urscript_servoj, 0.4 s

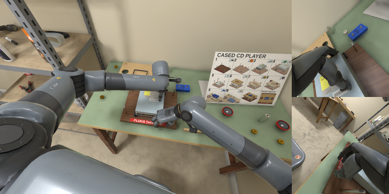R joints 33 35 -59 109 69 -60 -45, 418 41 872, 6 5 -100, -26 96 3, 36, tips 16 20 123, 26 73 125, 6 72 125, -13 40 67. L joints 54 42 -73 92 45 -70 77, 600 104 891, -28 -5 -96, -94 -18 28, 96, tips 18 8 122, 29 -106 123, 6 -108 125, -13 -40 67. Torso joints 747. Base. Camera 119 25 1494, 57 20 -80, 34 -94 0
servoj([0.5778, 0.6141, -1.0334, 1.8988, 1.1958, -1.0468, -0.7772]) # right
rq_move(160) # right
set_thumb([0.016, 0.020, 0.123]) # right
set_index([0.026, 0.073, 0.125]) # right
set_middle([0.006, 0.072, 0.125]) # right
set_ring([-0.013, 0.040, 0.067]) # right
servoj([0.9443, 0.7385, -1.2729, 1.5988, 0.7937, -1.2285, 1.3462]) # left
rq_move(0) # left
set_thumb([0.018, 0.008, 0.122]) # left
set_index([0.029, -0.106, 0.123]) # left
set_middle([0.006, -0.108, 0.125]) # left
set_ring([-0.013, -0.040, 0.067]) # left
set_torso([0.747])
set_base([0.000, 0.000, 0.0000])

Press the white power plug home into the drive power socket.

servoj([0.5823, 0.6099, -1.0250, 1.8879, 1.1824, -1.0360, -0.7677]) # right
rq_move(161) # right
set_thumb([0.016, 0.021, 0.124]) # right
set_index([0.026, 0.074, 0.125]) # right
set_middle([0.006, 0.071, 0.124]) # right
set_ring([-0.013, 0.040, 0.066]) # right
servoj([0.9358, 0.7422, -1.2771, 1.6156, 0.7877, -1.2276, 1.3522]) # left
rq_move(31) # left
set_thumb([0.018, 0.007, 0.122]) # left
set_index([0.027, -0.091, 0.127]) # left
set_middle([0.006, -0.107, 0.125]) # left
set_base([0.000, 0.000, 0.0001])
